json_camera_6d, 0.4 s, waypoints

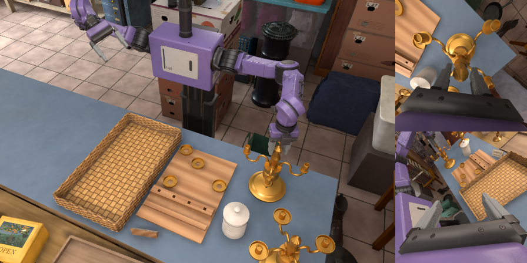R -337 -327 1244, 60 78 16, -73 62 -28, 94. L 300 69 1132, 0 69 72, 100 -3 3, 45. Base. Camera 1101, 1 -70 -72
{"right": {"position": [-0.337, -0.327, 1.244], "rotation": [0.318, -0.051, -0.947, -0.730, 0.623, -0.279], "gripper": 0.094}, "left": {"position": [0.300, 0.069, 1.132], "rotation": [-0.043, -0.720, 0.693, 0.999, -0.031, 0.030], "gripper": 0.045}, "base": [0.000, 0.000, 0.000]}

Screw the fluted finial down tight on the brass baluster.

{"right": {"position": [-0.337, -0.327, 1.244], "rotation": [0.318, -0.051, -0.947, -0.730, 0.624, -0.279], "gripper": 0.094}, "left": {"position": [0.299, 0.070, 1.132], "rotation": [0.644, -0.550, 0.531, 0.765, 0.462, -0.449], "gripper": 0.028}, "base": [0.000, 0.000, 0.000]}
